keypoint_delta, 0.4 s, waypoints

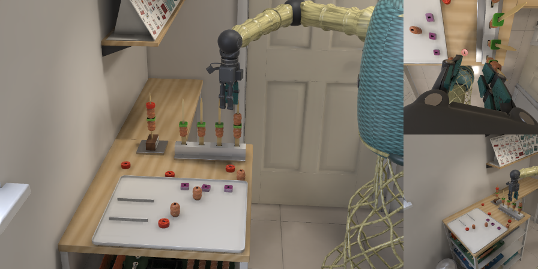R 99 776 1912, 1 100 0, 38 0 93, 46. Base. Camera 1049, 0 43 90, 100 0 0

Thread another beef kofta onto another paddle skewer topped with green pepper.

R445580385508500498490501503 B500500500
